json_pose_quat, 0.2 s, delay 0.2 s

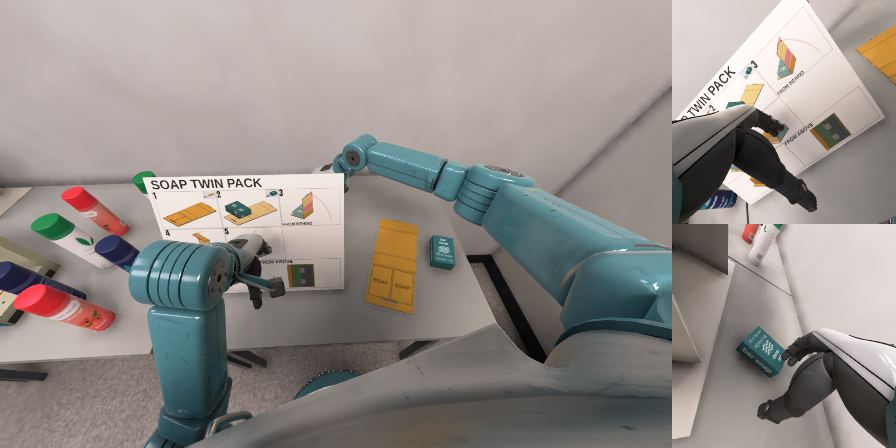R 624 -143 63, 0 0 -100, 76 65 0, 74, tips 15 3 124, 21 91 125, 4 91 125. L 369 60 153, -6 0 -100, -98 20 6, 96, tips 15 12 123, 21 -106 124, 4 -106 125. Base. Head -18 52. Camera 134 -23 571, 59 -19 -79, -31 -95 0
{"right": {"position": [0.624, -0.143, 0.063], "rotation": [0.002, 0.421, 0.907, 0.000], "gripper": 0.074, "thumb": [0.015, 0.003, 0.124], "index": [0.021, 0.091, 0.125], "middle": [0.004, 0.091, 0.125]}, "left": {"position": [0.369, 0.060, 0.153], "rotation": [0.020, 0.633, -0.774, -0.019], "gripper": 0.096, "thumb": [0.015, 0.012, 0.123], "index": [0.021, -0.106, 0.124], "middle": [0.004, -0.106, 0.125]}, "base": [0.000, 0.000, 0.000], "head": [-0.315, 0.908]}

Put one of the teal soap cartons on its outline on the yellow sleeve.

{"right": {"position": [0.629, -0.126, 0.068], "rotation": [-0.022, 0.421, 0.907, 0.026], "thumb": [0.015, 0.002, 0.125]}, "left": {"position": [0.370, 0.059, 0.153]}, "head": [-0.316, 0.908]}
